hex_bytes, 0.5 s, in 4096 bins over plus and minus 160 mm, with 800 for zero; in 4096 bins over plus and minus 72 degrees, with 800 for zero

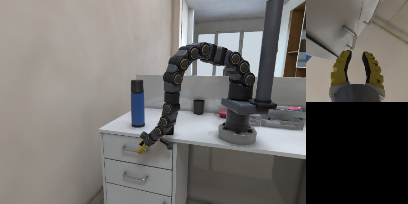R -56 376 779, -53 67 52, -24 46 -85, 26. Camera 1072, 0 21 98, 100 0 0

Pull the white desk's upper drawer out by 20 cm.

8087E586D8237F3829BA5
